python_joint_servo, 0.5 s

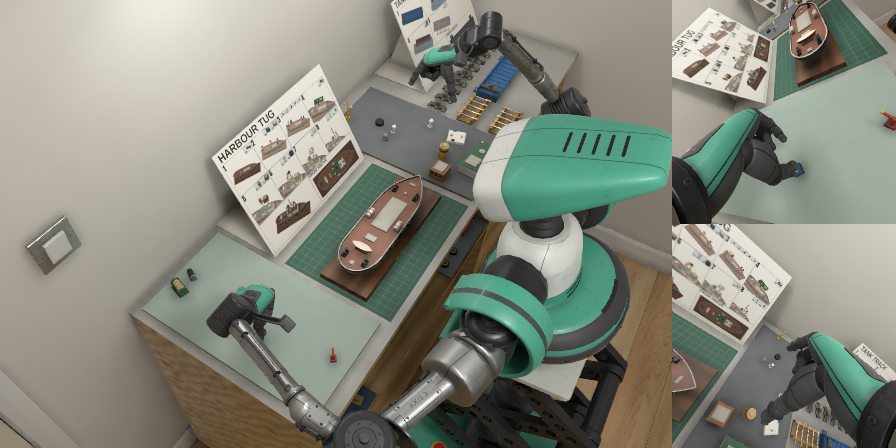R joints 61 71 -8 118 75 -102 30, 468 -346 256, 1 1 -100, 100 -1 1, 72, tips 15 -12 123, 15 106 124, 6 44 74, -9 40 66, -21 39 60. L joints 98 80 -85 97 120 -69 -58, 493 332 68, -1 -1 -100, -35 94 0, 20, tips 15 -22 124, 15 -71 125, 6 -43 75, -10 -40 66, -21 -39 60. Torso joints 173. Base. Camera 26 771 1155, 35 -53 -77, -84 -55 0
right.servo_j([1.071, 1.239, -0.133, 2.056, 1.317, -1.779, 0.526])
right.gripper.move(0.072)
right.move_thumb(0.015, -0.012, 0.123)
right.move_index(0.015, 0.106, 0.124)
right.move_middle(0.006, 0.044, 0.074)
right.move_ring(-0.009, 0.040, 0.066)
right.move_little(-0.021, 0.039, 0.060)
left.servo_j([1.712, 1.398, -1.487, 1.696, 2.103, -1.213, -1.004])
left.gripper.move(0.020)
left.move_thumb(0.015, -0.022, 0.124)
left.move_index(0.015, -0.071, 0.125)
left.move_middle(0.006, -0.043, 0.075)
left.move_ring(-0.010, -0.040, 0.066)
left.move_little(-0.021, -0.039, 0.060)
torso.move(0.173)
base.move(0.000, 0.000, 0.000)

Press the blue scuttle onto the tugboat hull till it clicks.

right.servo_j([1.087, 1.236, -0.137, 2.054, 1.319, -1.788, 0.526])
right.move_middle(0.006, 0.044, 0.075)
right.move_ring(-0.010, 0.040, 0.067)
left.servo_j([1.821, 1.402, -1.658, 1.633, 2.136, -1.176, -1.074])
left.move_middle(0.006, -0.043, 0.074)
left.move_ring(-0.011, -0.040, 0.066)
torso.move(0.171)
